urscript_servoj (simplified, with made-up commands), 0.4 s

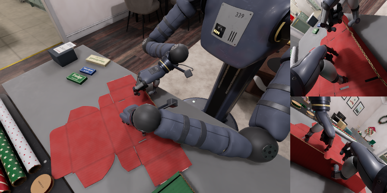R joints 37 23 -68 129 -14 -101 68, 475 -38 61, 38 -1 -92, 92 -3 38, 23, tips 20 21 106, 16 75 108, 6 44 75, -10 40 66, -21 39 59. L joints 46 20 -41 86 71 -83 -46, 550 48 16, 1 -1 -100, -5 100 -1, 55, tips 15 2 124, 15 -92 126, 6 -43 70, -10 -41 62, -21 -40 56. Torso joints 590. Base. Camera 644 337 526, -28 -59 -75, -88 47 -5
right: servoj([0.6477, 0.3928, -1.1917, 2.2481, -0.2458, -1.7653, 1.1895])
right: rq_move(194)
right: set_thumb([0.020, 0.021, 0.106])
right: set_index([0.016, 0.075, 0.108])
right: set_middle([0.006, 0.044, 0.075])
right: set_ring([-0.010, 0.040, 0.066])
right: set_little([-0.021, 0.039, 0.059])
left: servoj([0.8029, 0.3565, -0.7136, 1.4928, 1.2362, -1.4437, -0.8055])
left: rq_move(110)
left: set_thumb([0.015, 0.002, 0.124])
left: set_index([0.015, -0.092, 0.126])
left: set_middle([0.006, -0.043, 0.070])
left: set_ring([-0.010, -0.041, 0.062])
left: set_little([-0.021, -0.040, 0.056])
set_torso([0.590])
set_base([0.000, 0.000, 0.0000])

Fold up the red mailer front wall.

right: servoj([0.6178, 0.3873, -1.2318, 2.2989, -0.2946, -1.8179, 1.1985])
right: rq_move(188)
right: set_thumb([0.017, 0.019, 0.107])
right: set_index([0.016, 0.075, 0.107])
right: set_middle([0.006, 0.044, 0.074])
left: servoj([0.7846, 0.3507, -0.7251, 1.4536, 1.2249, -1.4246, -0.8345])
left: rq_move(150)
left: set_thumb([0.015, -0.007, 0.125])
left: set_index([0.015, -0.087, 0.126])
left: set_middle([0.006, -0.043, 0.067])
left: set_ring([-0.010, -0.041, 0.061])
left: set_little([-0.021, -0.040, 0.055])
set_torso([0.589])
set_base([0.000, 0.000, 0.0001])
